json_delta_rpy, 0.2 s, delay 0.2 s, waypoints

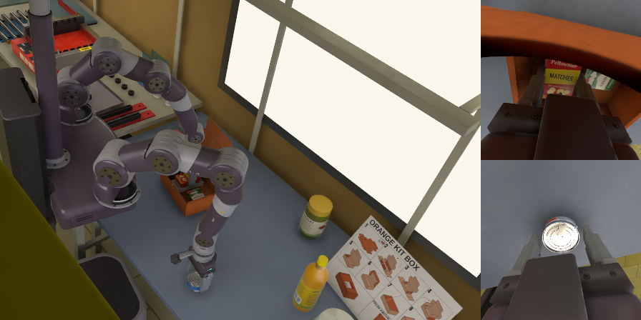R 264 -378 33, 0 0 -100, 2 -100 0, 72. L 439 37 45, 0 0 -100, 2 -100 0, 50. Base. Camera -300 -1107 1358, 49 58 -65, 84 -52 17

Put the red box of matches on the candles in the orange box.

{"right": {"position": {"x": -1.7, "y": 0.5, "z": -14.3}, "rotation": {"roll": -0.2, "pitch": -0.5, "yaw": 0.0}}, "left": {"position": {"x": -2.0, "y": 0.6, "z": -3.2}, "rotation": {"roll": -0.1, "pitch": -0.3, "yaw": 0.5}, "grip": 0.48}, "base": {"forward": -0.1, "left": 0.1, "turn_left": 0.0}}
